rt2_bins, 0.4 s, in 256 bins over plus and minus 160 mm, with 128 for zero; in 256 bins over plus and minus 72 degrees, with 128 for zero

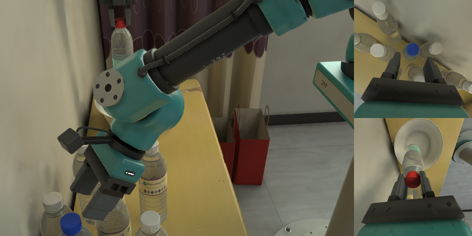R 748 -296 344, 0 -1 -100, -100 -6 0, 31. L 801 309 256, 59 26 -77, 39 -92 -1, 55. Camera 713 745 699, -10 -82 -56, -99 12 0

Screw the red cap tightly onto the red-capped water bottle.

0 128 128 128 128 128 128 255 133 132 128 127 128 129 106
